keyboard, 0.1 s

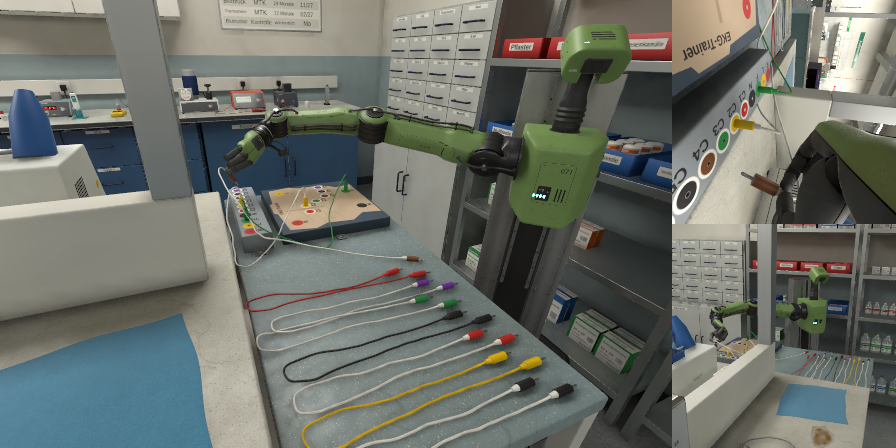R -302 288 885, -83 51 -24, 23 -8 -97, 0, tips 16 37 107, 19 52 108, 7 44 65, -10 42 58. Base. Camera 411, 0 45 89, 100 -1 0

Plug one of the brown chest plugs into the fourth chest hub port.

> thumb 1 2 -2 index 2 -2 -2 middle 0 1 -2 ring 0 0 -2
